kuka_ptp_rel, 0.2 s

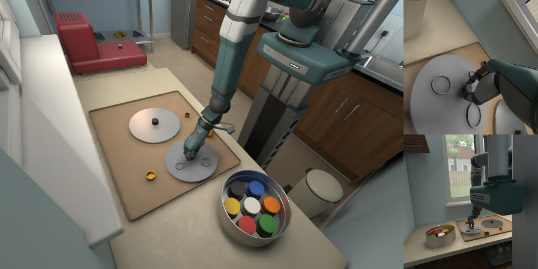R joints -8 70 111 -38 -5, 533 78 30, 2 -5 -100, 98 21 1, 7, tips 13 31 124, 18 61 125, 6 44 63. Torso joints 827. Base. Camera 815 434 626, -46 -53 -71, -83 54 14

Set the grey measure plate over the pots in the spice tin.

PTP_REL {A1 0.83, A2 0.27, A3 0.33, A4 -0.74, A5 10.40}
GRIP(0.0)
SET_thumb({thumb_x 1.0, thumb_y 0.4, thumb_z -0.5})
SET_middle({middle_x 0.0, middle_y 1.0, middle_z -0.3})
